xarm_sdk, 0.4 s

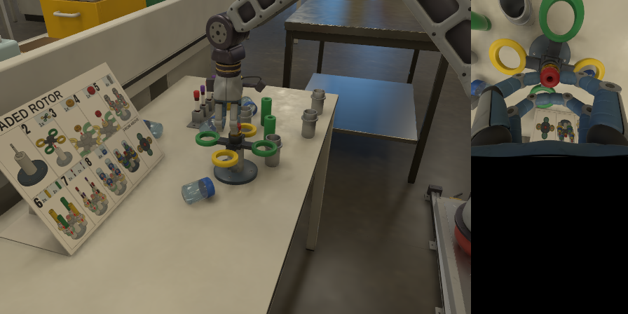R 895 -167 130, 1 0 -100, -21 98 0, 22, tips 18 -18 130, 18 20 130, -18 6 129, -18 -5 129. Base. Camera 598 687 601, 26 -81 -52, -95 -31 0
arm.set_servo_cartesian([894.9, -167.1, 130.5, 180.0, 0.3, -167.7])
arm.set_gripper_position(151)
arm.move_thumb(18.4, -18.2, 130.4)
arm.move_index(18.4, 20.3, 130.4)
arm.move_middle(-18.4, 5.5, 129.0)
arm.move_ring(-18.4, -5.4, 129.4)
base.move(0.0, 0.0, 0.0)

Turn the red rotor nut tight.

arm.set_servo_cartesian([892.6, -180.2, 130.8, 180.1, 0.4, -212.3])
arm.set_gripper_position(52)
arm.move_thumb(18.4, -8.6, 126.4)
arm.move_index(18.4, 6.1, 124.0)
arm.move_middle(-18.4, -6.0, 122.6)
arm.move_ring(-18.4, 5.5, 122.7)
base.move(0.0, 0.1, 0.0)
